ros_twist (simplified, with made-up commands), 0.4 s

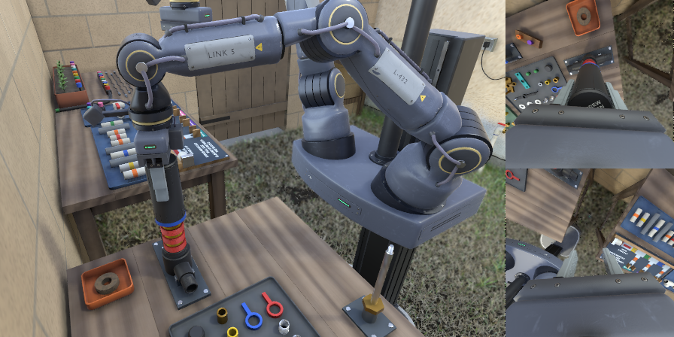R 446 -236 381, 0 0 -100, 54 -84 0, 48. L 598 -7 228, 0 -1 -100, -37 -93 1, 57. Base. Camera 694 496 556, -42 -74 -52, -87 49 0

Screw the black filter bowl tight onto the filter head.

right_twist: {linear: {x: 0.000, y: 0.000, z: 0.000}, angular: {x: 0.00, y: 0.00, z: 0.00}}
right_gripper: {position: 0.049}
left_twist: {linear: {x: 0.000, y: -0.001, z: -0.144}, angular: {x: 0.00, y: 0.00, z: 0.00}}
left_gripper: {position: 0.047}
cmd_vel: {linear: {x: 0.000, y: 0.000}, angular: {z: 0.000}}
